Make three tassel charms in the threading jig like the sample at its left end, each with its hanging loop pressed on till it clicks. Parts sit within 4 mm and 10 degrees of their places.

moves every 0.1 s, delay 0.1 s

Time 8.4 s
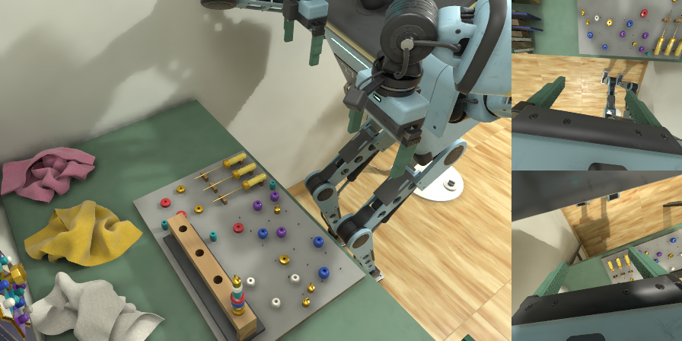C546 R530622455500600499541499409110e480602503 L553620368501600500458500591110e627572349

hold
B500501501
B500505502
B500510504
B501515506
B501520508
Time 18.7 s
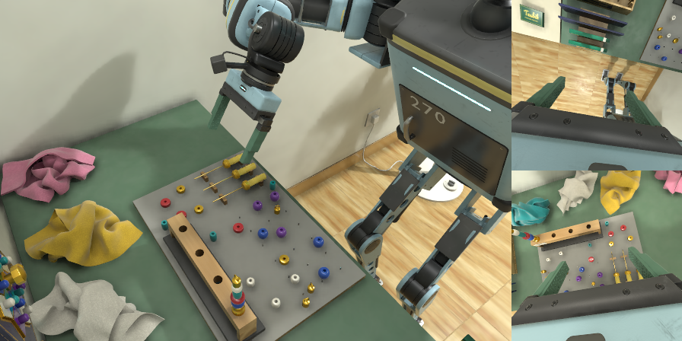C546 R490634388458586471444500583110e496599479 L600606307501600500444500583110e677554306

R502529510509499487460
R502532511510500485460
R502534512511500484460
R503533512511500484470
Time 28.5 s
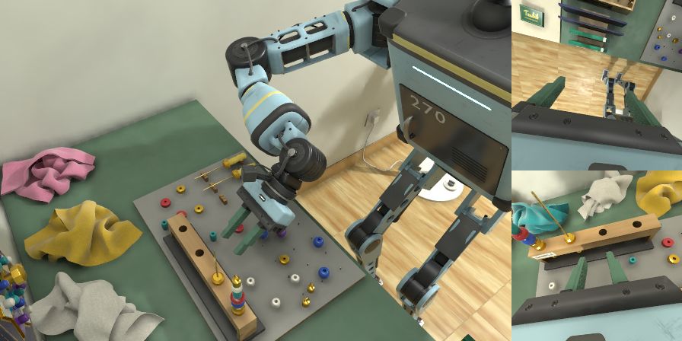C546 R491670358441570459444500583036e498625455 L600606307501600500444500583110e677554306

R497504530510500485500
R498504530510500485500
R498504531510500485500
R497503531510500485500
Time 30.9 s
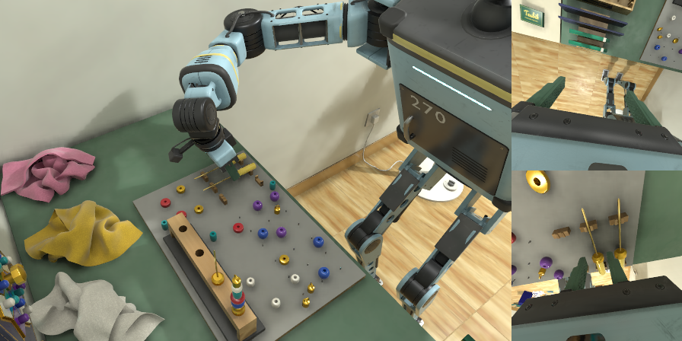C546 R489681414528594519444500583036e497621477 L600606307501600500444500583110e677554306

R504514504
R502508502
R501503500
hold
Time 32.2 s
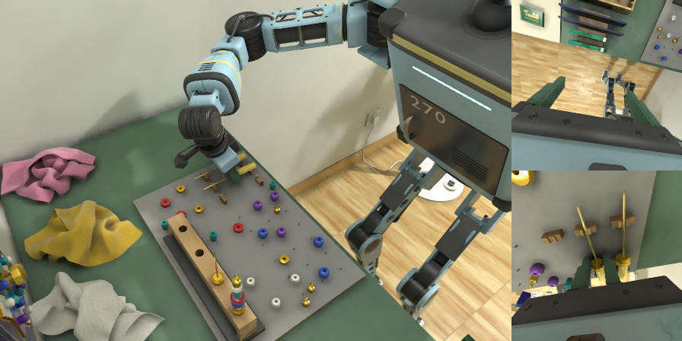C546 R491685415528594519443500582022e497623479 L600606307501600500444500583110e677554306

R496474494493500510490e499485511
R493474488491500513500e499484510
R491479484490500515500
R490486482489500515500
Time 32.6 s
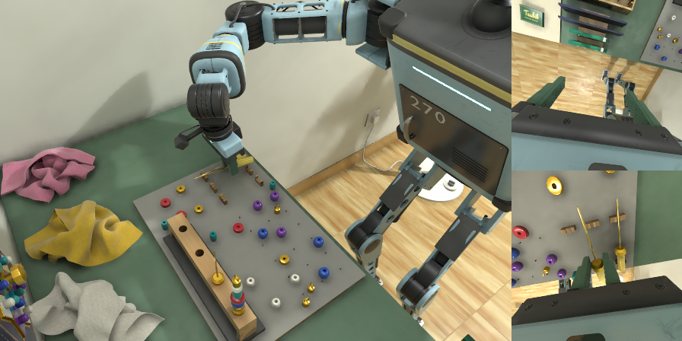C546 R488674411510599507443500582022e497617484 L600606307501600500444500583110e677554306

R489489481489500516500
R489490481489500516500
R489490480489500516500
R489489480489500516500
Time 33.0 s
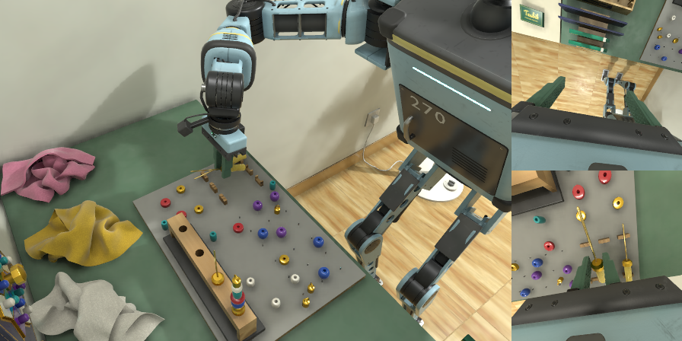C546 R484670404489599493443500582022e497616485 L600606307501600500444500583110e677554306

R489489481489501516500
R489488481489501515500
R489488481489500515500
R489488481490500516500
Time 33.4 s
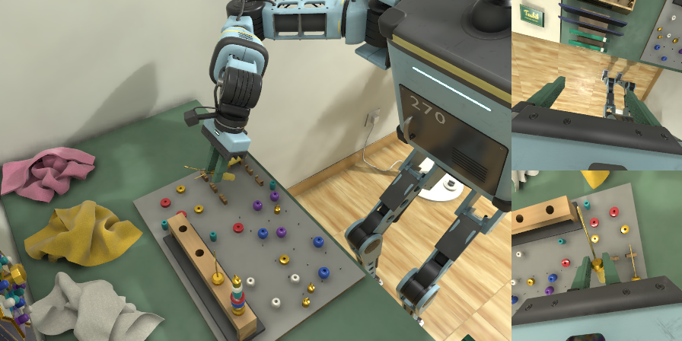C546 R478664394464590475444500583022e497616486 L600606307501600500444500583110e677554306

R490488481490500517500
R490487481489500516500
R490487482489500516500
R490487482489500516500
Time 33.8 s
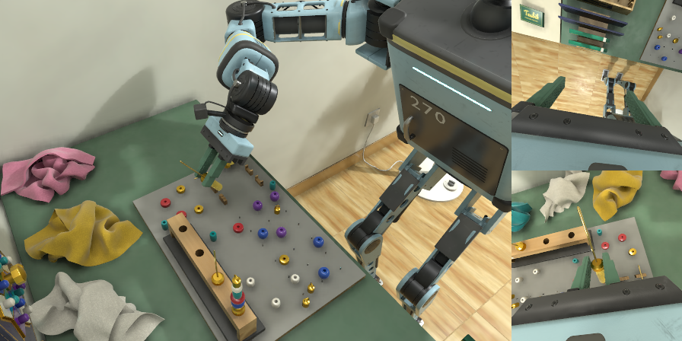C546 R474659387447577464444500583022e497618485 L600606307501600500444500583110e677554306

R490487482489500516500e500504495
R490487482489500516500
R490486482490500516500
R491488483490500516500
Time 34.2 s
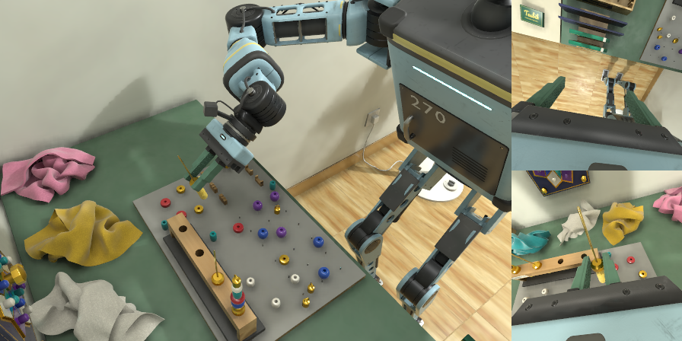C546 R470653378430553452444500583022e497621482 L600606307501600500444500583110e677554306

R494492486491500513500
R496499492494500509500
R497500496496500506500
R499501498498500504500
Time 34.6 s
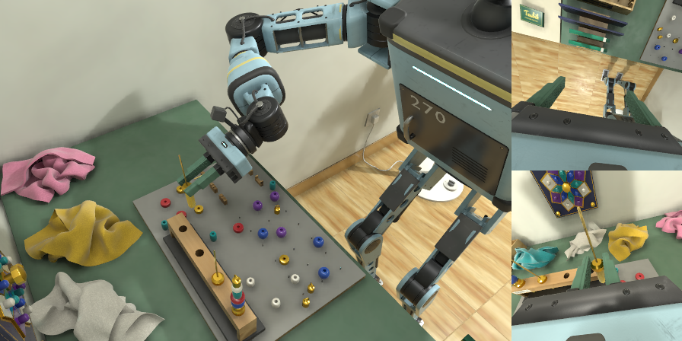C546 R468651374423536448444500583022e498625480 L600606307501600500444500583110e677554306

R500500499499500502500
hold
hold
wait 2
R502501490
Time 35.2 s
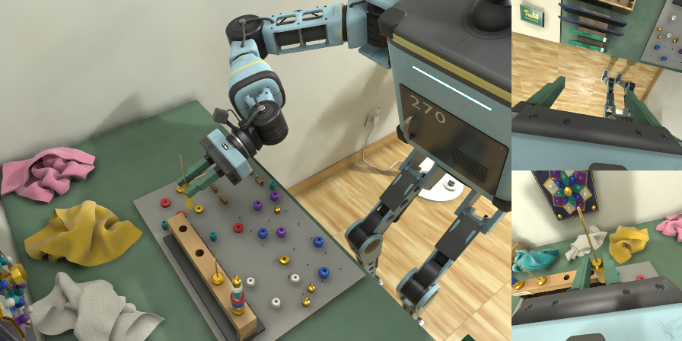C546 R468651374422535447444500583022e498626479 L600606307501600500444500583110e677554306

R505501479
R509501468500500501500
R511501462
R512501459
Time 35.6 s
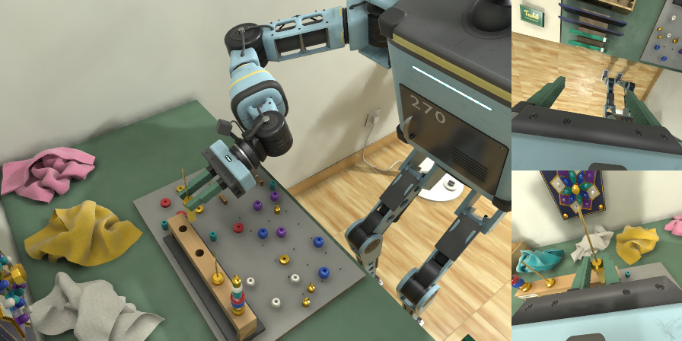C546 R470652364422534447444499583022e498627471 L600606307501600500444500583110e677553306

R511501461
R508505471
R505509483
R502511493
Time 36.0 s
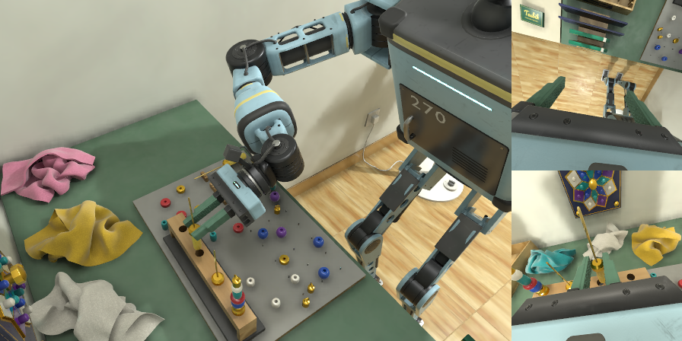C546 R474653349422534448444499583022e499630455 L600606307501600500444500583110e677553306

R501510498
R500506500
hold
hold
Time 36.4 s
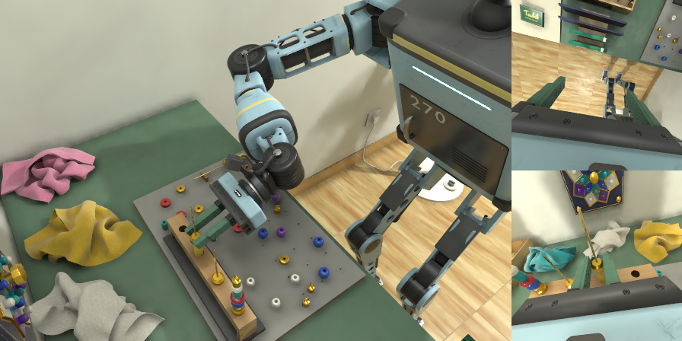C546 R474657348422534447444500583022e500632453 L600606307501600500444500583110e677554306

R500506500e500499499
R500513500
R500519500500500501500
R500522501
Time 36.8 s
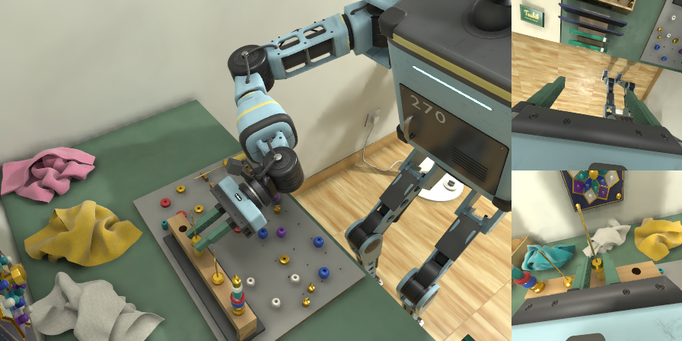C546 R475660348422534447444499583022e500632453 L600605307501600500444500583110e677553306

R500520500
R500514500500500500515
R500508500500500500514
hold
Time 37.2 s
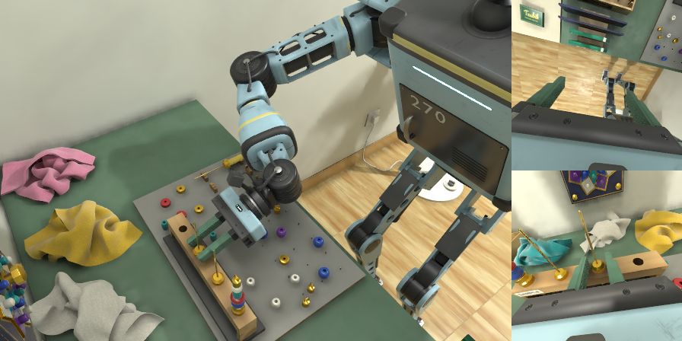C546 R475667348422533447444499583036e502636453 L600606307501600500444500583110e677553306

hold
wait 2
R508499506501500498500
R516499512503500496500
R519500521505500492500
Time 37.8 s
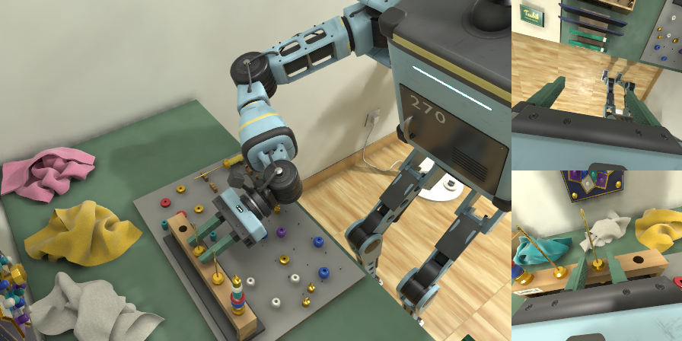C546 R477668350423535448444499583036e501636454 L600606307501600500444500583110e677553306

R517501527508500489500
R509503530509501486500
R502505529510501485500
R498506529510500484500
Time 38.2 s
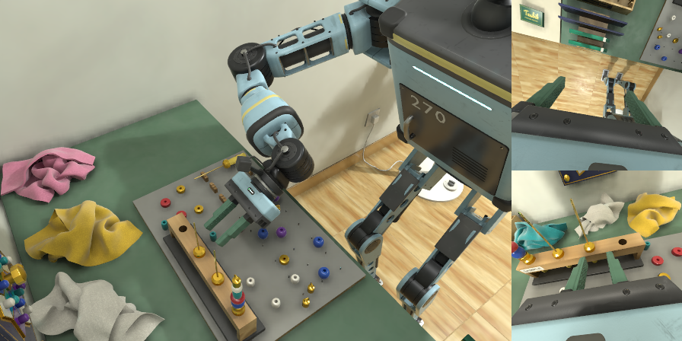C546 R483668360428551452444499583036e500634461 L600606307501600500444500583110e677553306

R498505529510500484500
R498504529510500485500
R499505528510500485500
R499504528510500485500
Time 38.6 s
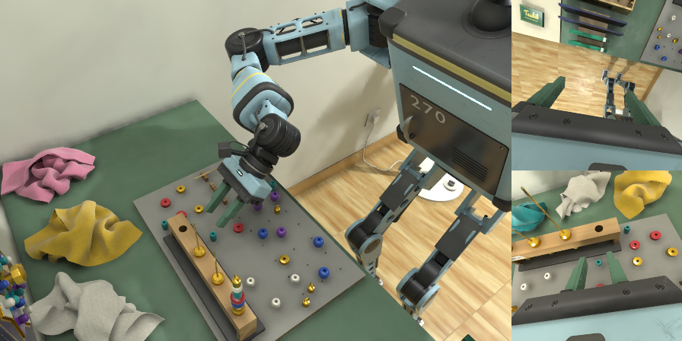C546 R482670372442572461444499583036e498629470 L600606307501600500444500583110e677554306

R499504529510500485500
R499504530510500484500
R499504529510500484500
R499503529510500485500e499489511
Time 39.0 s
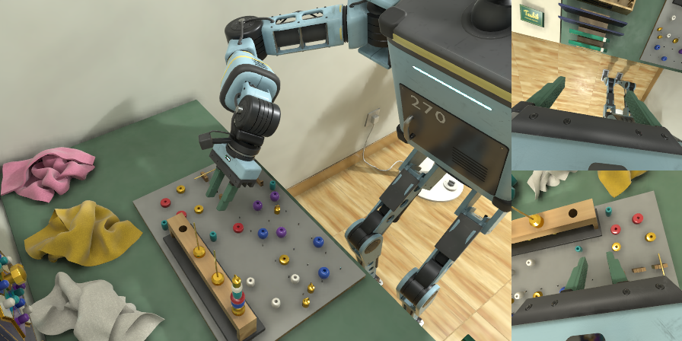C546 R481673386463589475444500583036e497623479 L600606307501600500444500583110e677553306

R499503529511501485500
R500502529511500485500
R500502529510500485500
R499502530510500485500
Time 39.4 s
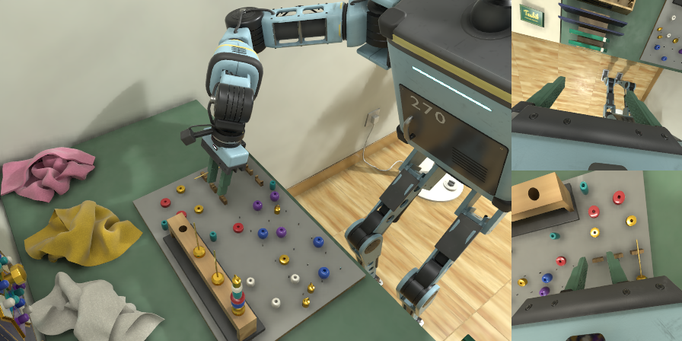C546 R481674397481597488444499583036e497621482 L600606307501600500444500583110e677554306

R499502530510500485500
R500502529510500485500
R500502529510500485500
R500502529510500485500
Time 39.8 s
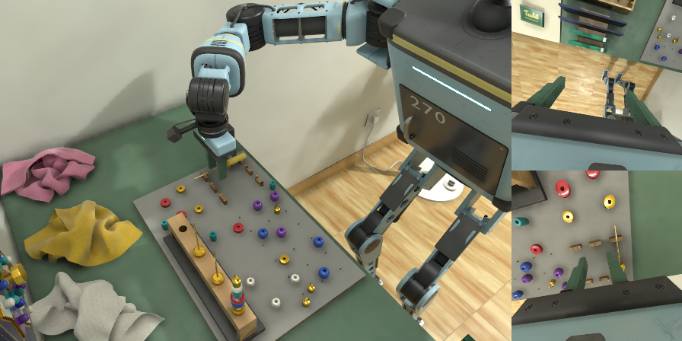C546 R481675410503600502444500583036e498620484 L600606307501600500444500583110e677554306

R500503528510501485500
R502507521508500488500
R503511513506500492500
R503509506504500495500
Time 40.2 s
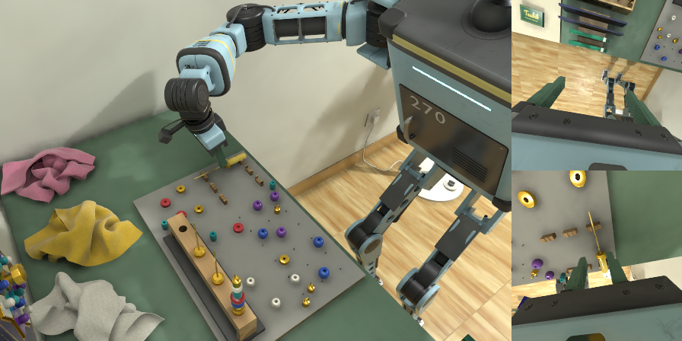C546 R481676421524596516444501583036e498620485 L600606307501600500444500583110e677554306

R501505502
hold
hold
R500500500
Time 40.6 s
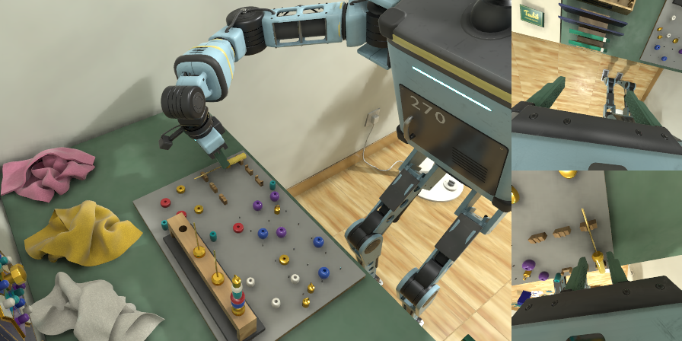C546 R482679423528594519444500583036e498622483 L600606307501600500444500583110e677554306

hold
R500501501
R502508502
R504514503e501502503
R505516503
R504513503
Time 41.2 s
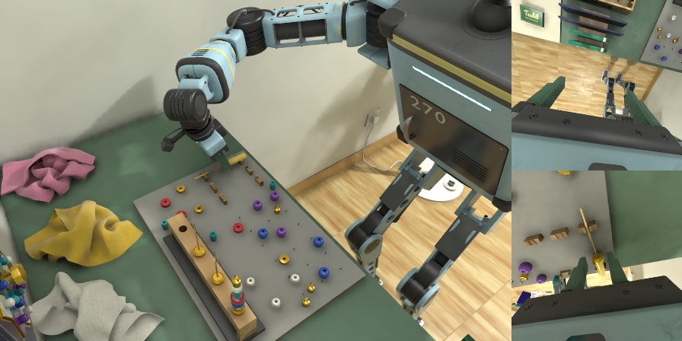C546 R483682424528594519444500583036e498623484 L600606307501600500444500583110e677554306

R503508502
hold
hold
R500500500500499500480
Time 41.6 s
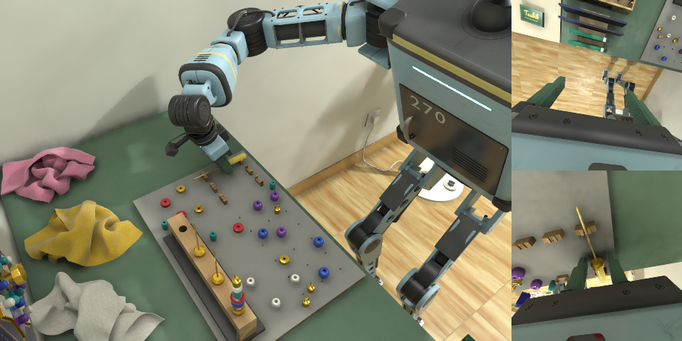C546 R484685424528594519444500583036e498624485 L600606307501600500444500583110e677554306

hold
hold
hold
R500498500
R500489499499500502500
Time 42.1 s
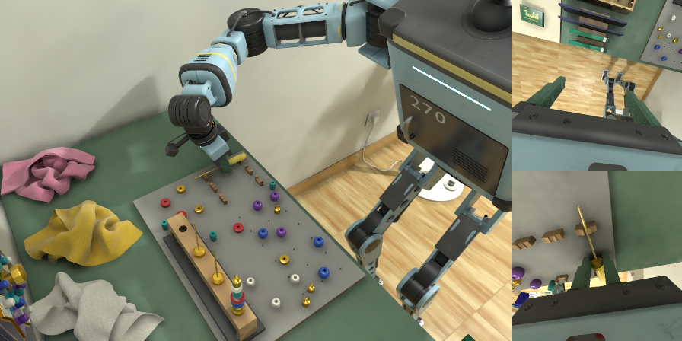C546 R484685425528594519443500582022e498624485 L600606307501600500444500583110e677554306

R499479498497501505490
R495474495493500510500
R492475491491500513500
R489480486490500515500
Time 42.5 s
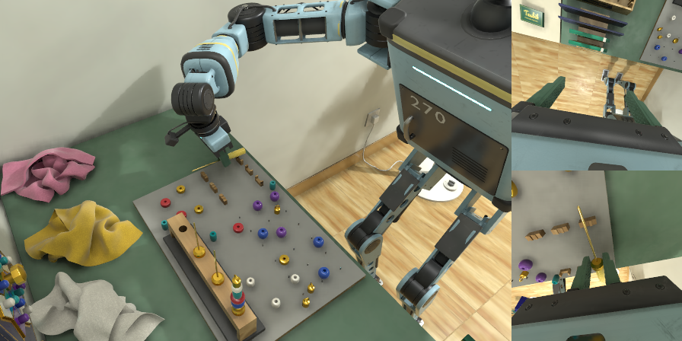C546 R483677423518598512443500582022e499619490 L600606307501600500444500583110e677554306

R488486484489500515500
R487489483489500516500
R487490483489500516500
R488490483489500516500e502495508
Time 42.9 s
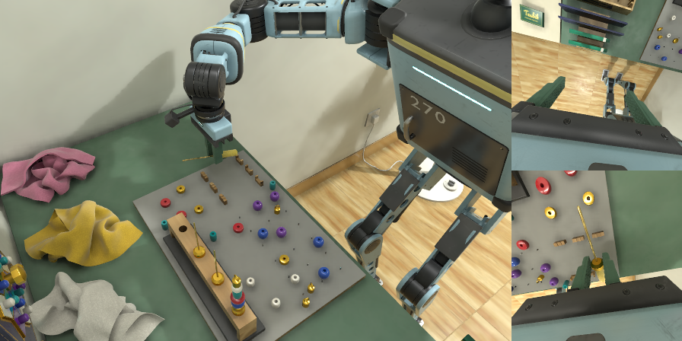C546 R478671417498600499443500582022e500618493 L600606307501600500444500583110e677554306

R487489484489501516500
R487488483489500516500
R488489484490500515500
R488489484490500516500
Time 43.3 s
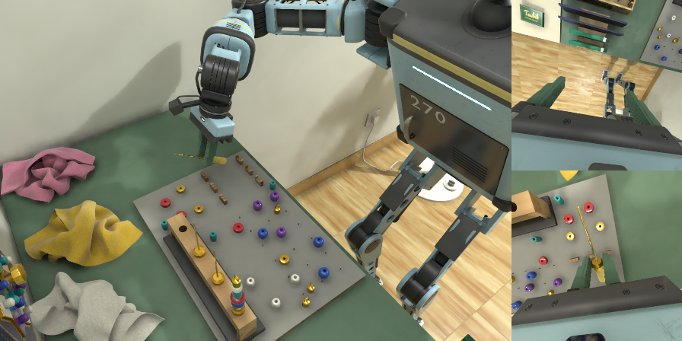C546 R472666409472594481444500583022e501617496 L600606307501600500444500583110e677554306

R487488483489500516500
R488488483489500516500
R488488484489500516500
R488487484489500516500
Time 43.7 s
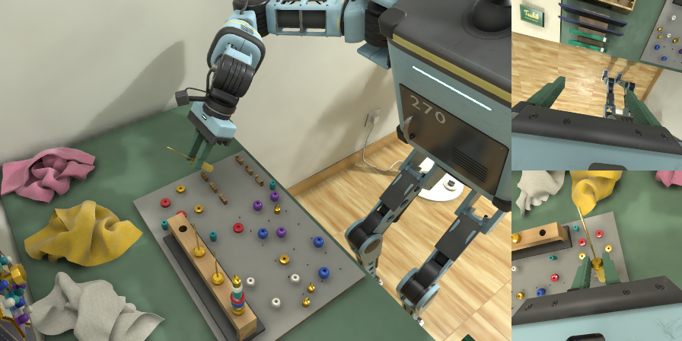C546 R467662402454583469444500583022e501618497 L600606307501600500444500583110e677554306

R488486484489500516500
R489487484489500516500
R489487484489500516500
R489487484490500516500
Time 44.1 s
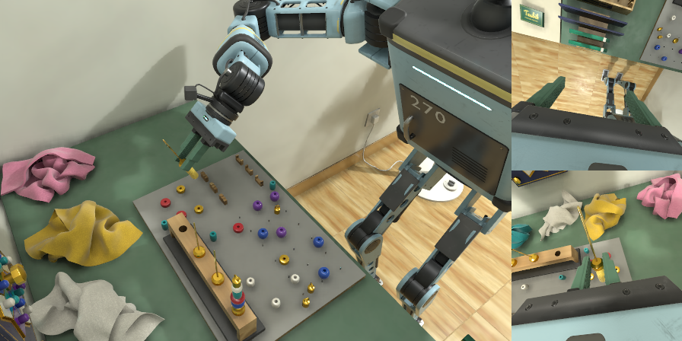C546 R462656395436564457444500583022e502621497 L600606307501600500444500583110e677554306

R489487485490500515500
R492492489491500513500
R495498493493500510500
R497501496496500506500
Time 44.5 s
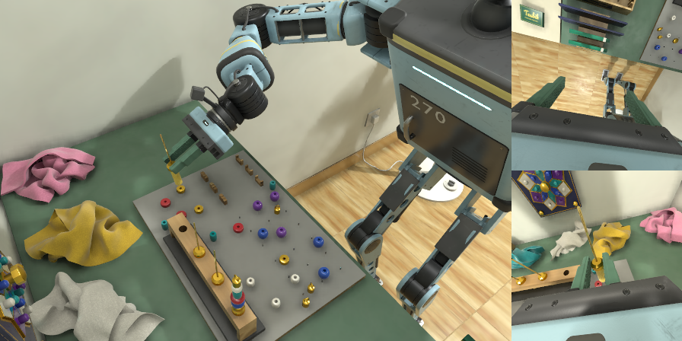C546 R458651389424540448444500583022e502627495 L600606307501600500444500583110e677554306

R499501498498500503500
hold
R499500500500500501500
R499500500
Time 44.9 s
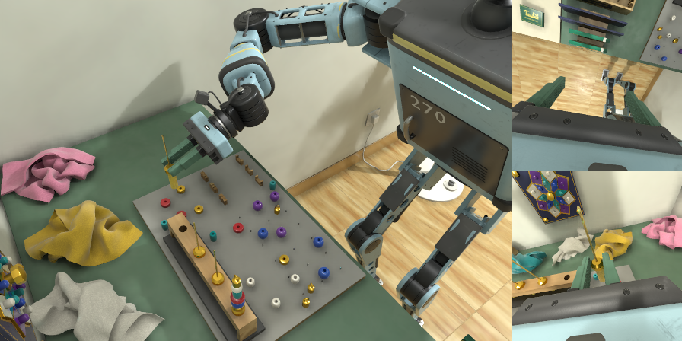C546 R458651388423535447444500583022e502628495 L600606307501600500444500583110e677554306

hold
hold
hold
R503500491
R506501480
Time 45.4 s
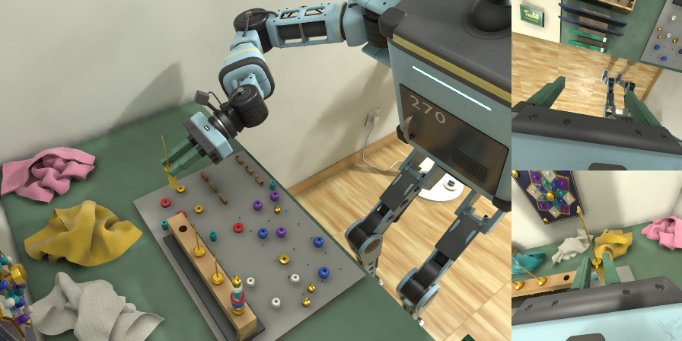C546 R457651388422535447444500583022e502628495 L600606307501600500444500583110e677554306

R510502468500500501500e493506468
R512502462
R513501459
R512502462
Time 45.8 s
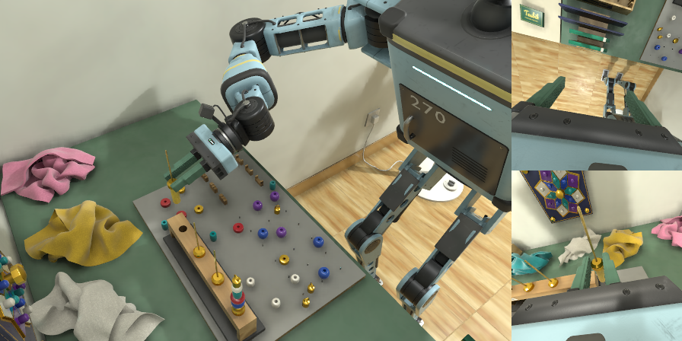C546 R461652376422534447444500583022e500631483 L600606307501600500444500583110e677554306

R509506472
R505510483
R502511492
R501509498
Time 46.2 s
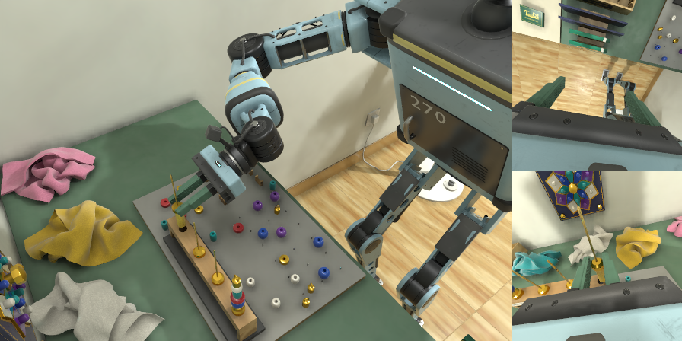C546 R465654364422534447444499583022e500634470 L600606307501600500444500583110e677554306

R500505500
hold
R500501500
hold
hold
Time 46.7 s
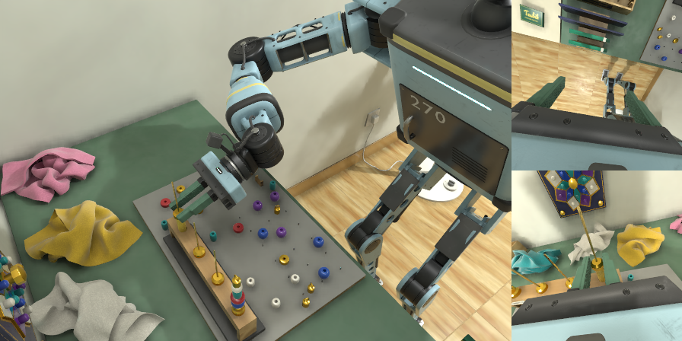C546 R465657363422534447444500583022e500636469 L600606307501600500444500583110e677554306

hold
R500506501
R500512501
R500519500
R500522499
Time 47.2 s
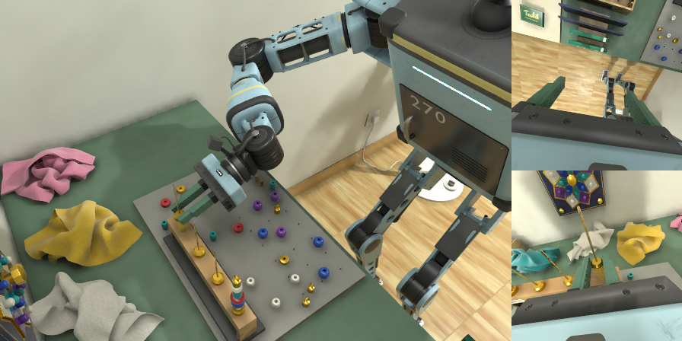C546 R465659363422534447444500583022e500637470 L600606307501600500444500583110e677554306

R500520500
R500515500500500501515
R500508500
hold
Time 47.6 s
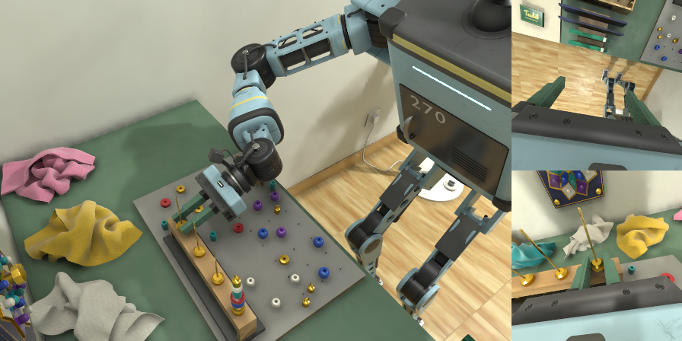C546 R465668363422533447444499583036e502641469 L600606307501600500444500583110e677554306

hold
hold
hold
R508499506501500499500
R518499511502500497500
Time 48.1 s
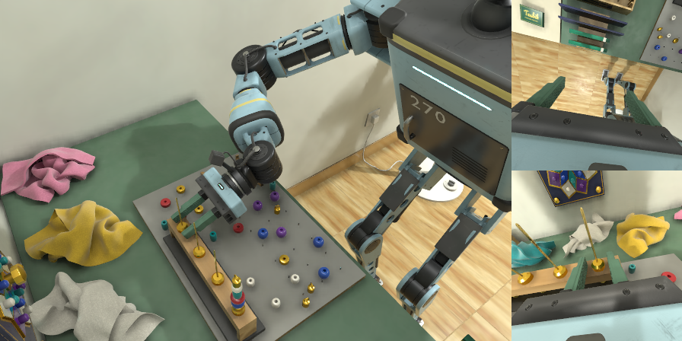C546 R466668364422534447444499583037e502641470 L600606307501600500444500583110e677554306

R530500510504500494500
R539502505506500491500e498496495
R544504496508501488500
R544506489510501486500
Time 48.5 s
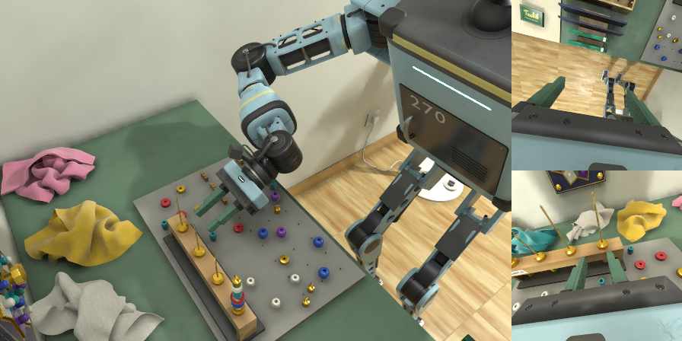C546 R479668367426545450444499583037e502640471 L600606307501600500444500583110e677554306

R545507485510500484500
R545507485510500484500
R545507486510500485500
R545507486510500485500
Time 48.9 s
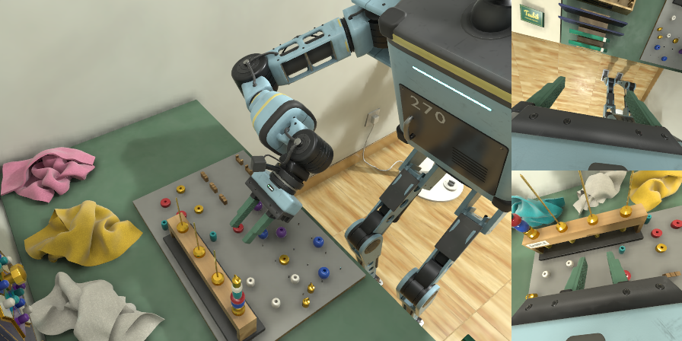C546 R498671361438567458444500583037e503641458 L600605307501600500444500583110e677554306

R543506486510500485500
R538507488509500486500
R526510492507500490500
R513513496504500494500 L500500500
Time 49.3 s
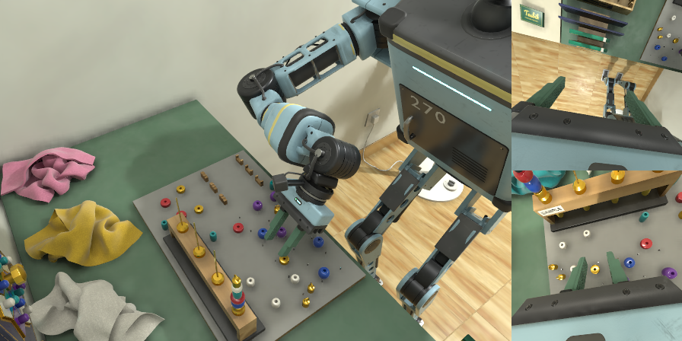C546 R515674356454583468444500583037e507642443 L600606307501600500444500583110e677554306

R505510499502500497500
R502506500501500498500
hold
hold
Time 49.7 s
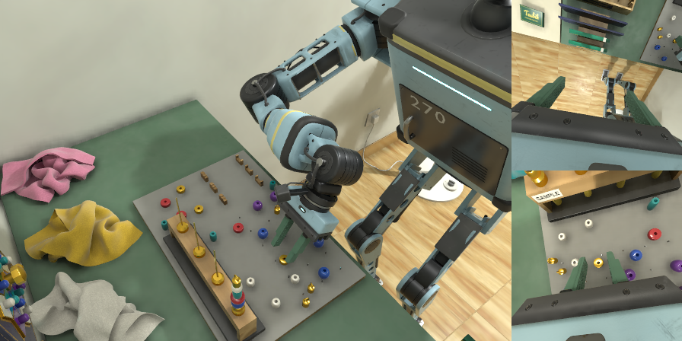C546 R517678355457586471444500583037e508644441 L600606307501600500444500583110e677554306

hold
R500510500
R501519500
R501521500
R500516500
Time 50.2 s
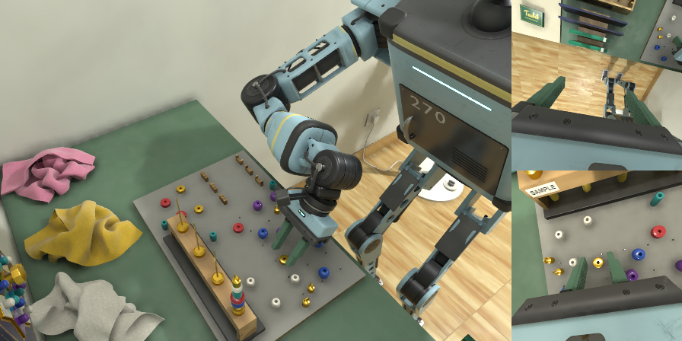C546 R518682355458586471444500583037e509646441 L600606307501600500444500583110e677554306

R501510500
hold
hold
R500503500501500500477
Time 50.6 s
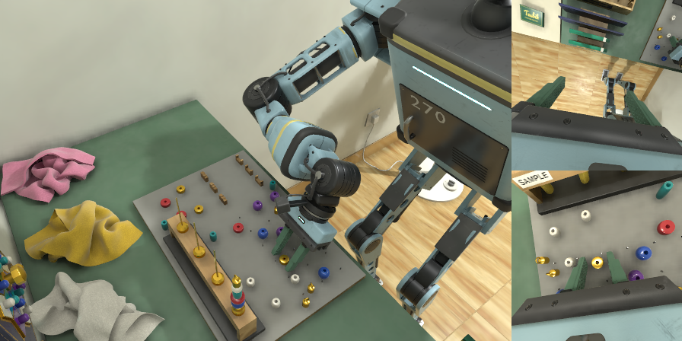C546 R518686355457585471444500583037e510647442 L600605307501600500444500583110e677554306

hold
hold
hold
R499501502
